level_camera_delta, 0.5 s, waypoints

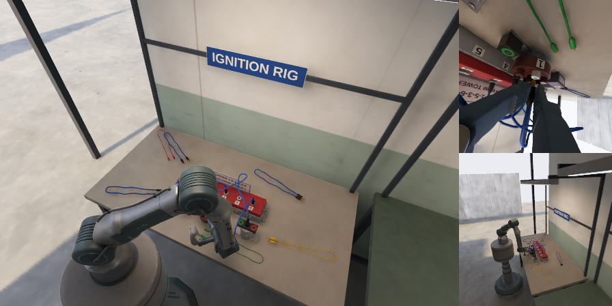R -74 1068 610, -32 54 78, -94 -6 -34, 11. Base. Camera 1179, 1 71 70, 100 -2 0

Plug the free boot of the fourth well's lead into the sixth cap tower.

R516511539501500500489 B500500500
